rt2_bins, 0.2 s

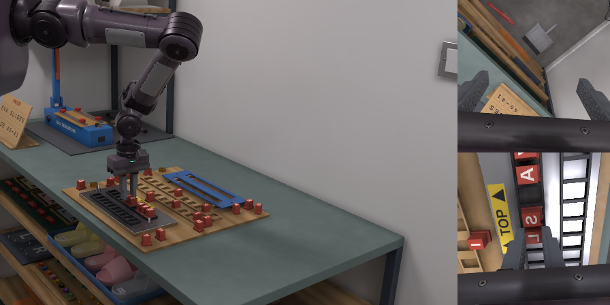R 231 -358 50, 0 -1 -100, -72 69 -1, 19. L 443 320 364, 0 0 -100, 0 100 0, 110. Base. Camera -1256 -801 683, 95 10 -31, 13 -99 5

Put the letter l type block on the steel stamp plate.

0 128 128 127 128 128 128 184 128 128 128 128 128 128 0 128 128 128
